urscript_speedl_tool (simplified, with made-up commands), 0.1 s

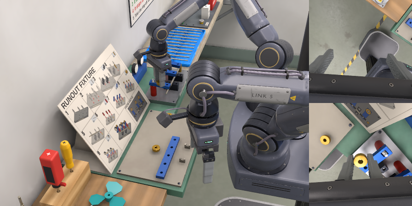R -15 860 1305, 0 100 -1, -53 1 85, 27. L 82 665 667, 0 100 0, -15 0 99, 110. Base. Camera 1775, -2 59 80, 100 4 0

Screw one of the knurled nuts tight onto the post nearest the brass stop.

right: speedl(in_tool([-0.138, 0.113, -0.044, -0.06, -0.03, -1.83]), a=5)
right: rq_move(252)
left: speedl(in_tool([0.000, 0.000, 0.000, 0.00, 0.00, 0.00]), a=5)
left: rq_move(0)
set_base([0.000, 0.000, 0.00])
